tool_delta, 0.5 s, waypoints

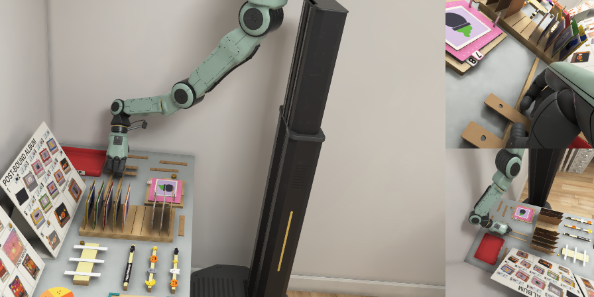R -283 1061 1744, 0 100 0, 5 0 -100, 12, tips 22 34 129, 23 78 130, 8 53 90, -13 48 80. Base. Camera 1071, 6 46 89, 99 -12 0

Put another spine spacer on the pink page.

R500500500500500500493t500505500i500495500m499500500r500500499 B500500500
